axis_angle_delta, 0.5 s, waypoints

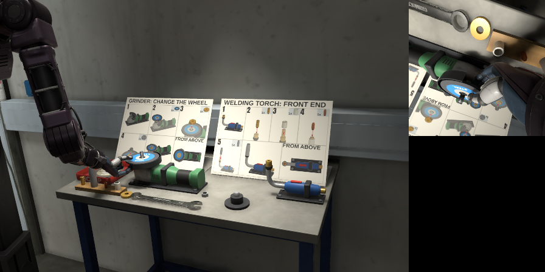R 375 -280 93, 70 -71 9, 17 5 -98, 17, tips 13 25 105, 20 54 106, 6 54 105, -8 34 55, -18 33 49. Base. Camera -853 -672 550, 95 9 -29, 7 -99 -7

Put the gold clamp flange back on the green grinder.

position: -4.0 3.8 0.7; rotation: -0.56 0.83 0.02 4.2; thumb: 0.0 0.0 0.0; index: 0.0 0.0 0.0; middle: 0.0 0.1 0.0; ring: 0.0 0.0 0.1; little: 0.0 0.0 0.0
base: 0.0 0.0 0.0
